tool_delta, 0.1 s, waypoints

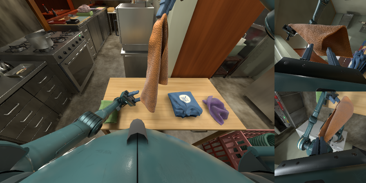R 71 51 338, -42 79 -44, 81 55 21, 2. L 15 425 343, 74 -64 -20, 62 77 -17, 45. Base. Head 0 49. Camera 1429, 0 75 66, 100 0 0

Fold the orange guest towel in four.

R501500500500500500498 L499507511500501501500 B500500500 E504499
